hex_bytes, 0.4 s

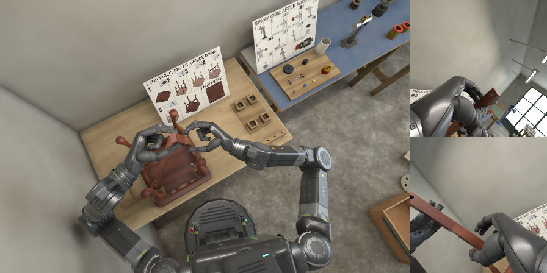R -48 682 210, -96 13 -24, -26 -21 94, 40, tips 15 19 124, 24 74 126, 6 74 125, -10 40 66, -21 40 59. L -81 553 172, 97 5 22, 20 24 -95, 16, tips 16 -31 124, 24 -63 125, 5 -62 125, -10 -43 56, -22 -42 51. Base. Camera 1181, 0 95 31, 100 0 0

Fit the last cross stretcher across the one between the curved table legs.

8087FA83B8008008009EE8018268008007D58098007E7800800800800800800800802803806800800800FC2800800800800800800800800800800800800800800800800800800
